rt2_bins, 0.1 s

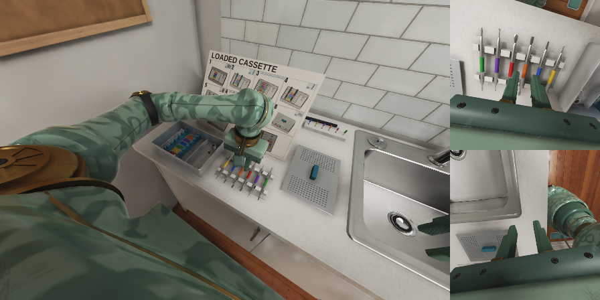R 364 -230 169, 0 0 -100, -99 -17 0, 30. L 386 148 62, -1 0 -100, -5 100 0, 22. Base. Head 34 50. Camera 129 42 463, 53 36 -77, 55 -83 0

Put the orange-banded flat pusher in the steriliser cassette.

0 128 128 128 128 128 128 186 128 129 122 128 128 128 204 128 128 128 128 128
